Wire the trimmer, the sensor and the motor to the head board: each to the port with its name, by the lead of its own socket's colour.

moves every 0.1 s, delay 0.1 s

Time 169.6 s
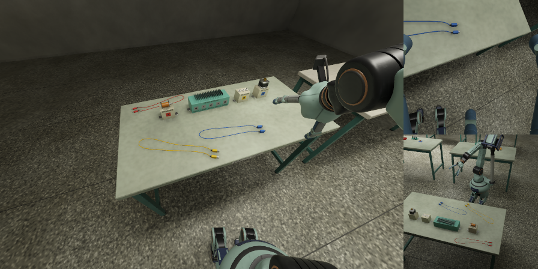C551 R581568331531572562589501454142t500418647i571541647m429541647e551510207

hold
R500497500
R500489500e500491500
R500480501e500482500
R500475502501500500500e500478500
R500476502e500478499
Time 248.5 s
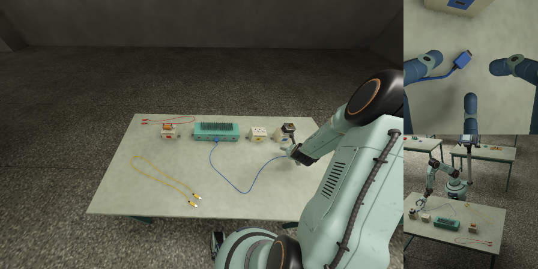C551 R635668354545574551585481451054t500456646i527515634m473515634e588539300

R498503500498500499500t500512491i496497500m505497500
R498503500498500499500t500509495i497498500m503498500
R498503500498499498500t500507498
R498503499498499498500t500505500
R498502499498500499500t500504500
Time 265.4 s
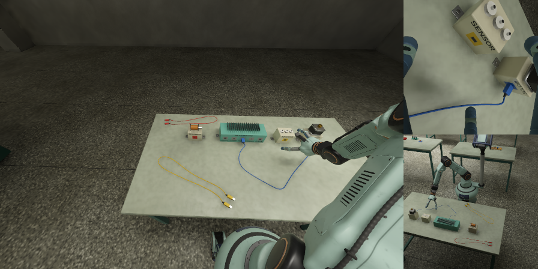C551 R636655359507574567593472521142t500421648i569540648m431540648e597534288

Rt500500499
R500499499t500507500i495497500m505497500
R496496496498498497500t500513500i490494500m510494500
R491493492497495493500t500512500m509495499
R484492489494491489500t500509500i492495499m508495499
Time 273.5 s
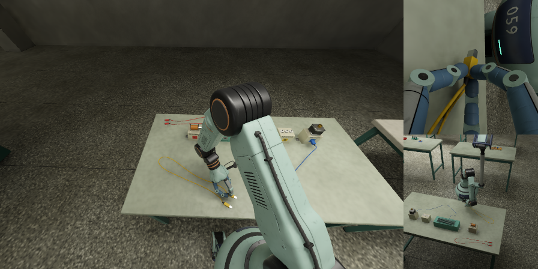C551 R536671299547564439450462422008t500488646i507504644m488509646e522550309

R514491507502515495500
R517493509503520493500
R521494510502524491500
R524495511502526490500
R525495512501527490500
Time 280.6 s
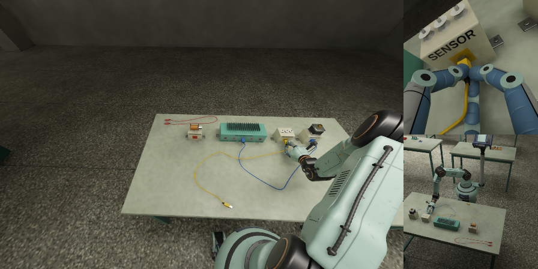C551 R638673370506542590548578460004t500490646i504503644m490509646e614563300

Rt500515492i487492490m518486488
Rt500512493i490494493m514488490
R500500501t500511494i492495494m513489491
R500500502t500512494i492494495m514488491
R500500504501500501500t500512493i491494494m515487490
R499500506501499501500t500513493i490493493m516487489
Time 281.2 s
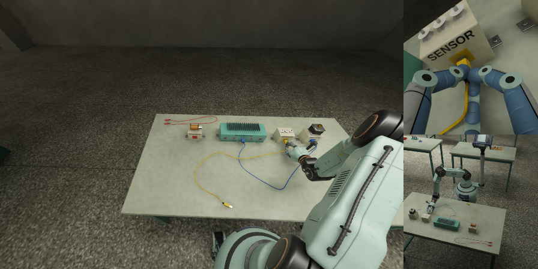C551 R638673370506542590548578460000t500491646i502502642m491509646e613563300

R499500507t500514492i489493492m517486488
R499500509501499501500t500513493i490493493m516486489
R499499510t500508496i495495497m511489493
R499499511501499501500t500504498i500498500m506492496
R499500513t500503499i501499501m505492497
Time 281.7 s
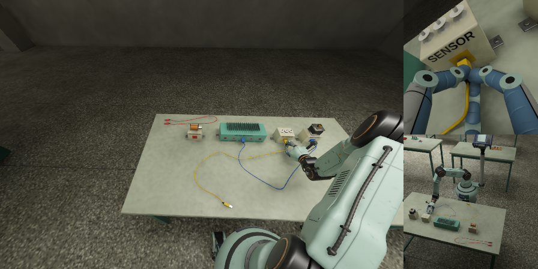C551 R638673371505542591547579461000t500492646i502503642m491510646e613564301

R498500510501499501500
R498500510
Rt500503498i500497500
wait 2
R498500512
R498500514
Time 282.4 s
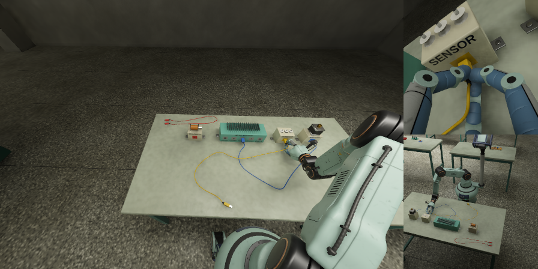C551 R638673373504542591546580461002t500492645i503504643m492511646e613564301

hold
R498500513
R499501508
R500502502
R500502499
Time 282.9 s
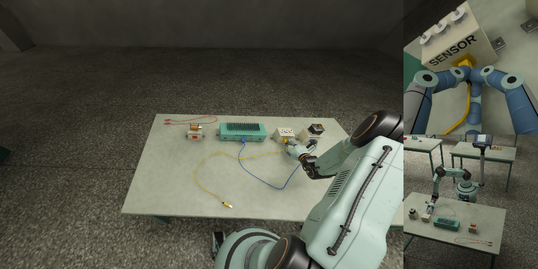C551 R638673372503542591546580461002t500492645i503504643m492511646e613564301

R500502497
R499501497
hold
hold
R500500500t500505498m504494497
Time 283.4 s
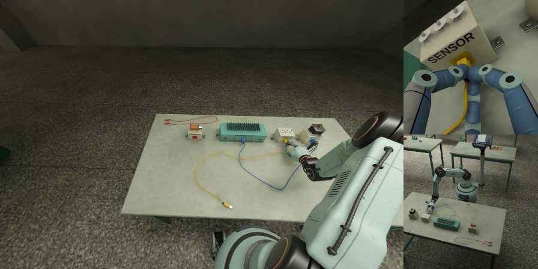C551 R639673371503541591546580462001t500490646i503502643m492509646e614564300

R500500502t500501499i503502501m501496498
R500499502t500495500i509506503m495499500
Rt500490500i514508503m491501500
R500497499t500490501m490501501
R501496496t500494500m491500501
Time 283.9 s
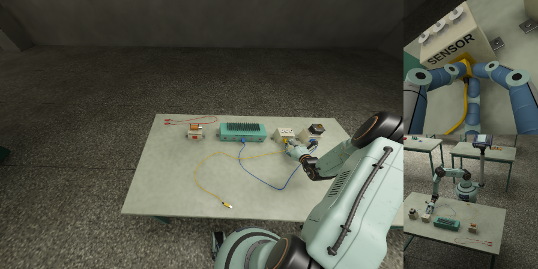C551 R639673371503541591546580462016t500483646i513507646m488511646e614564300

R503493492t500495500i506504501m490501500
R504491488m492500499
R506487485m494500499
R507484483m500501500
R507482482m503500500
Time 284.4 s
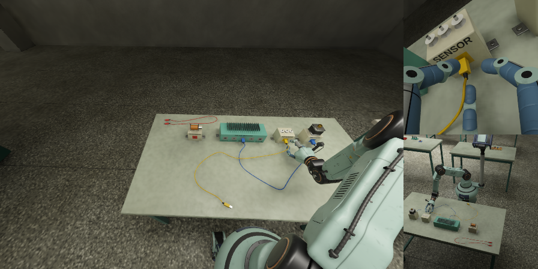C551 R641668365503541591546580462034t500477646i520512647m475512646e615560296

R506482483
R506483488
R504486492
R502492496
hold
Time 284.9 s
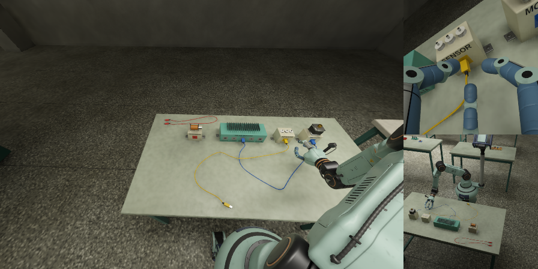C551 R644659358503541591546580462032t500476646i521512647m479512646e616551289

hold
hold
B499502500
B498505500
B497509500
B495513500
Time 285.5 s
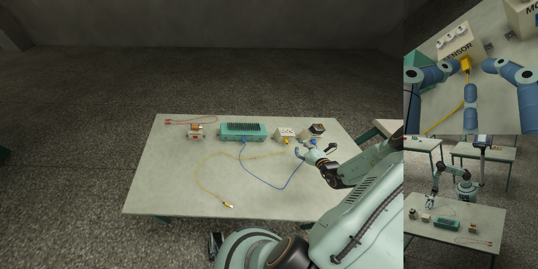C551 R644659358503541591546580462032t500476646i521512647m479512646e616551289

B493517500
B492520500
B491523499
B491526499
B490529500
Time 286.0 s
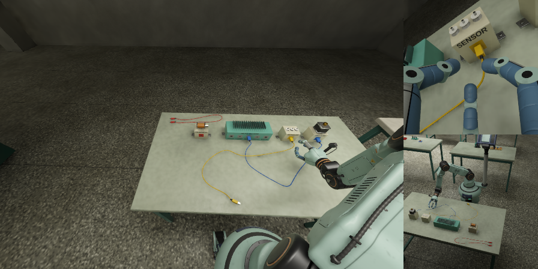C551 R644659358503541591546580462032t500476646i521512647m479512646e617551289

B488531500
B487533500
B486535499
B486536499
B486537500
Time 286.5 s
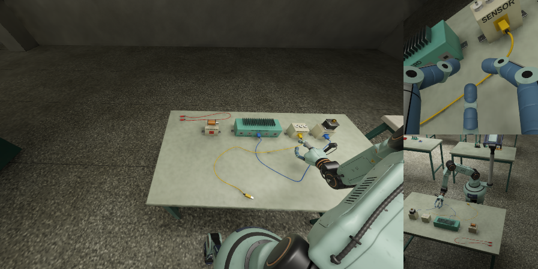C551 R644659358503541591546580462032t500476646i521512647m479512646e618551290

B486538500
B486538500
B486538499
B485538499
B486537500
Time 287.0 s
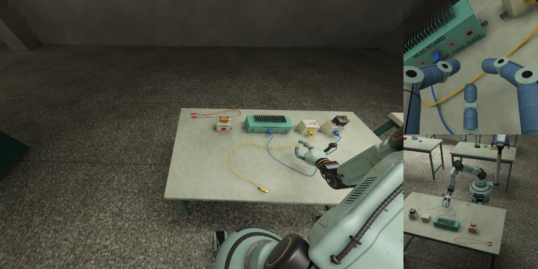C551 R644659358503541591546580462032t500476646i521512647m479512646e618551290

B487535500
B487534500
B488532499
B489530499
B490527500
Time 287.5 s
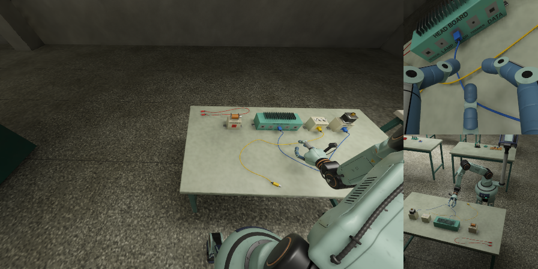C551 R644659358503541591546580462032t500476646i521512647m479512646e618551290

B490525500
B491521500
B493518500
B495514500
B496511500
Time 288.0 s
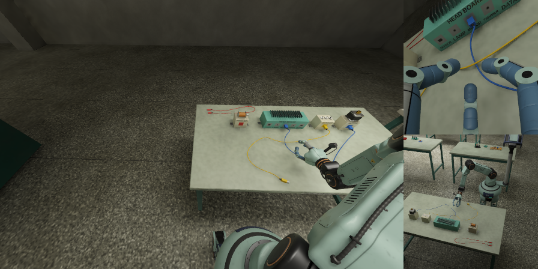C551 R644659358503541591546580462032t500476646i521512647m479512646e617551290

B497507500
hold
hold
hold
hold
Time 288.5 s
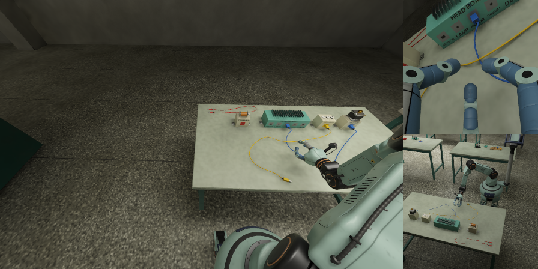C551 R644659358503541591546580462032t500476646i521512647m479512646e615551289

hold
hold
hold
R498496495497502501500t500502500i497498499m501500500
R494492490493504502500t500504500i496498499m504498500
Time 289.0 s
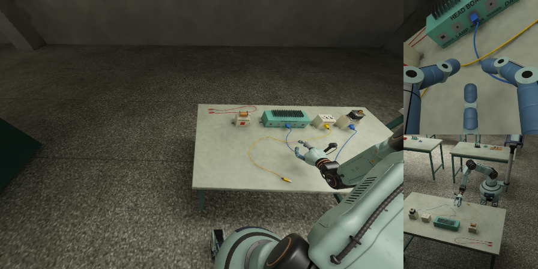C551 R644659358503542591546580461032t500476646i521512647m479512646e616551289

R490492488488505502500i497498500
R488495488485506503500
R487496489484507503500t500507497i491495496m508496496
R488498489484508503500t500501500i499499500m501500500
R487500490483508502500t500499501
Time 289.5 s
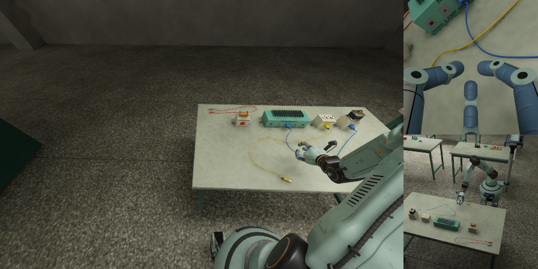C551 R638656351511562577536570438017t500483645i514508645m485509644e605538286

R486500490483508501500i504502502m497501502
R486501490484508501500
R487501490484508501500
R487502491484508501500
R487503491484509500500
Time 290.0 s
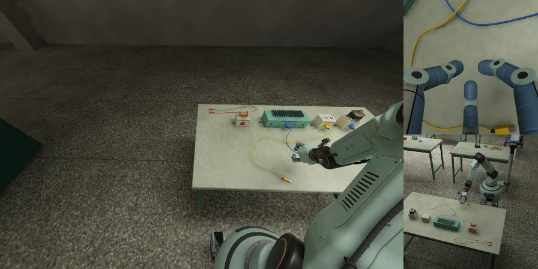C551 R632657345519583553523548416023t500481647i517510647m483510646e591528285

R486504491484509499500
R486504491484509498500
R486505492484509497500
R486505492485510496500
R487505492485510495500
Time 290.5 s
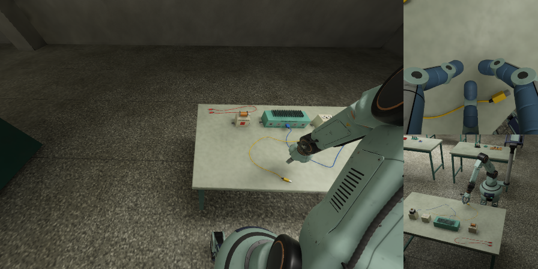C551 R624660339529593522508521403023t500481647i517510647m483510646e581526288

R488506491485509495500
R488507491485509495500
R489506493486509494500
R489507493486509493500
R489508492486509492500
